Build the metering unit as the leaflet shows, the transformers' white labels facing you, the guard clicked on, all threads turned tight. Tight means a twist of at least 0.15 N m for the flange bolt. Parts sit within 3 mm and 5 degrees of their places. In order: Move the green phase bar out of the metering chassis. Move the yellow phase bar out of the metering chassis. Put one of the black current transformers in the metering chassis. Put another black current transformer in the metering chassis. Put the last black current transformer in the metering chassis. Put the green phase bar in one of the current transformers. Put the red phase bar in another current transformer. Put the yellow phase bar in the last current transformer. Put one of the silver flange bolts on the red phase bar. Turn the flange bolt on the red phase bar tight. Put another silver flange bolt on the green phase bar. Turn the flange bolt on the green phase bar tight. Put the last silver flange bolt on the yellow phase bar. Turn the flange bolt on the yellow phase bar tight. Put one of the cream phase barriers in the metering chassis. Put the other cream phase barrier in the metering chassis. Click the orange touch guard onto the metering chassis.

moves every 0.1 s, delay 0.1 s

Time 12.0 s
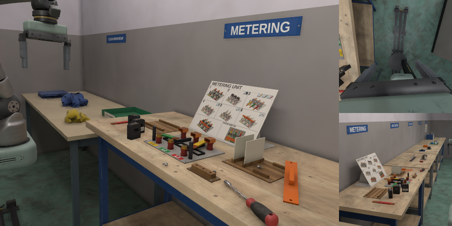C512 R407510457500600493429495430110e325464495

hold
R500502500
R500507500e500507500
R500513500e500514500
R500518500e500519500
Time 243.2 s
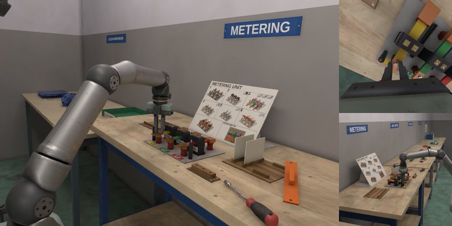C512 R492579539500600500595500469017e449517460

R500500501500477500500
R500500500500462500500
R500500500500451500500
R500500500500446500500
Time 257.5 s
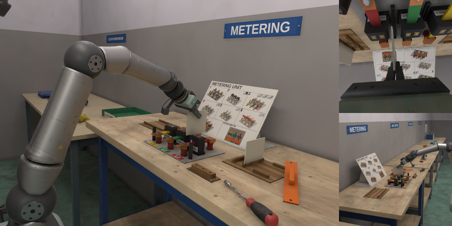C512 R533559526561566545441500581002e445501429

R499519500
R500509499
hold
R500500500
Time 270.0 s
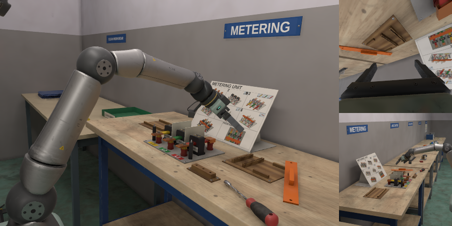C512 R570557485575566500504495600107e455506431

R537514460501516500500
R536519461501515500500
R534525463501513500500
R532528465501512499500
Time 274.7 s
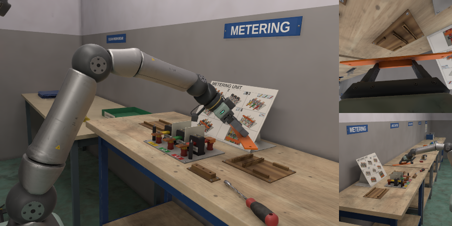C512 R562557482576565504499496600089e445501427

R454500533499484500500
R453500534499484500500
R453500534499485500500
R454499534500486500500
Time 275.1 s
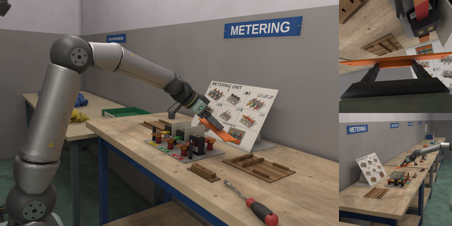C512 R544557495573565518478497597089e436498424

R454500533500486500500
R453500533499486500500
R453501532499488500500
R455504531500489500500
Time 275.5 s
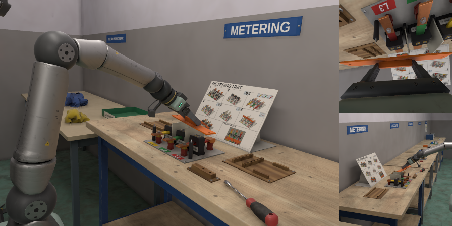C512 R521557512567565535455499589089e427496421

R465512525500490500500
R476521517499491500500
R489523509500494500500
R496517503500497500500
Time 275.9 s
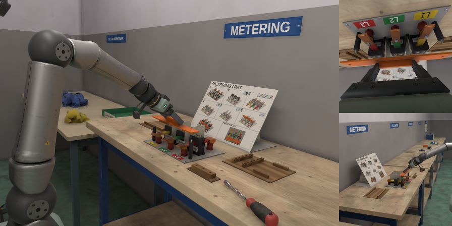C512 R507564521562565543443500582089e427496422

R499509500
hold
hold
hold
R501503500
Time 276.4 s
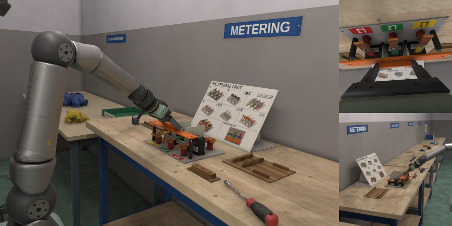C512 R506567522561565544442500581089e427496423

R501506500
R500507500
R500506500
R500506500
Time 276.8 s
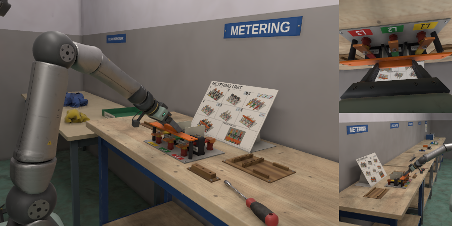C512 R507570522561565544442499581089e428497424

R500506500
R500503500500500500500
hold
R500500500
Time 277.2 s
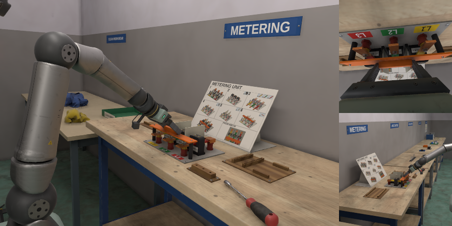C512 R507571522561566544442500581089e428497424

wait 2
R500503500
R500506500
R500508500
R501510500
R500512500
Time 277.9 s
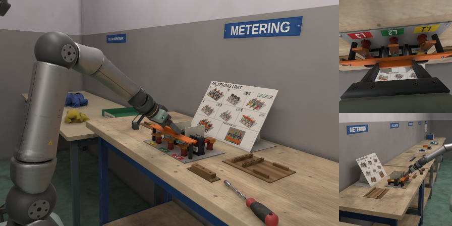C512 R507572522562565544442500581089e429497425

R500513500
R500514500
hold
hold
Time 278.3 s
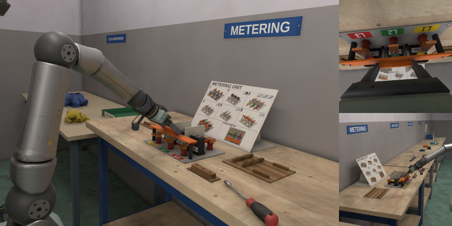C512 R507572522563564545442500581089e428497425

R500509500
R500505500
R500501500
R500499500
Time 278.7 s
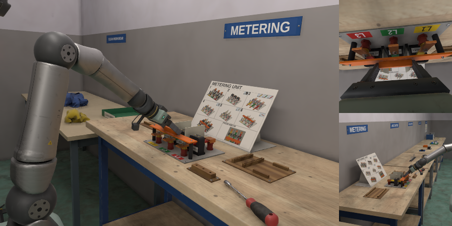C512 R507572522562564544442500581089e428497424

R500498500
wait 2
R500499500
R500500500
hold
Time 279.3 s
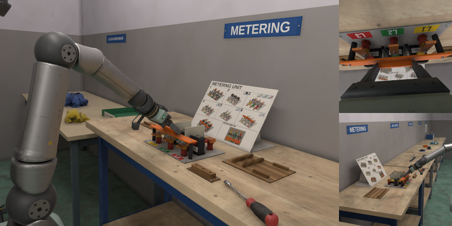C512 R507572522562565544442500581089e428497424

hold
R500500500500500501512
hold
hold
hold
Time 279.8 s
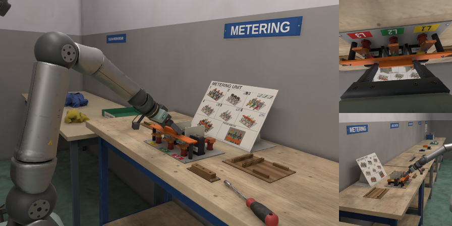C512 R507571522561565544442499581101e428497424

R500501500
hold
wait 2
R497493498
R494485495
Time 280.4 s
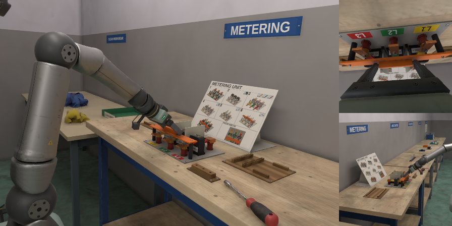C512 R506571521561566544442499581101e428496424

R489477492
R485473490
R479468485
R476466482
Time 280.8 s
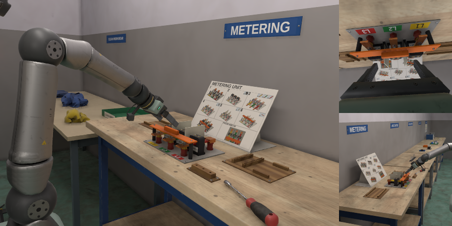C512 R500559517561565544442499581101e419495416

R476469483
R480475487499500500509
R487481490e482501489
R491487493
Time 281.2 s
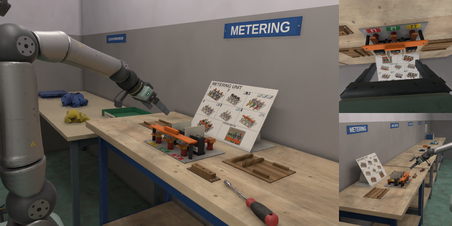C512 R491547510561566544442500581110e409495408

R496494497
hold
hold
hold
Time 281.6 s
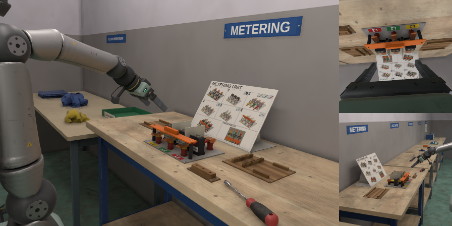C512 R490545510561566544442500581110e407495407

hold
hold
hold
hold
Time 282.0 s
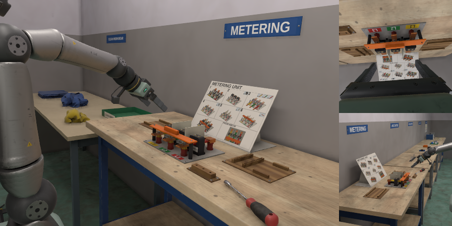C512 R490545510561566544442500581110e407495407

hold
hold
hold
hold
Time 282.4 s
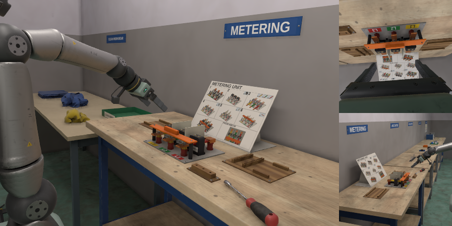C512 R490545510561566544442500581110e407495407

done
